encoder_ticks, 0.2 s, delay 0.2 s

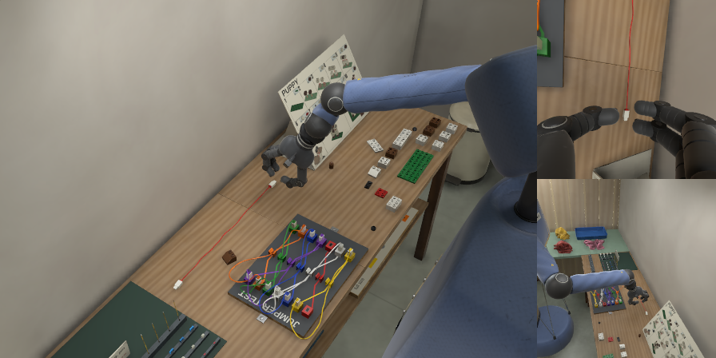R joints 62 57 -82 92 -46 -17 103, 863 -393 98, 41 19 -89, 89 14 44, 20, tips 0 -22 159, 15 20 160, -15 20 160. Torso joints 844. Base. Camera -81 654 1445, 49 -52 -69, -73 -68 -1
2759,2698,1113,3091,1519,1856,3220,20,0,-22,159,15,20,160,-15,20,160,844,0,0,2048

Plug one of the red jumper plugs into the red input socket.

2866,2536,1037,2856,1266,1918,3113,20,0,-22,159,15,20,160,-15,20,160,844,0,0,2048
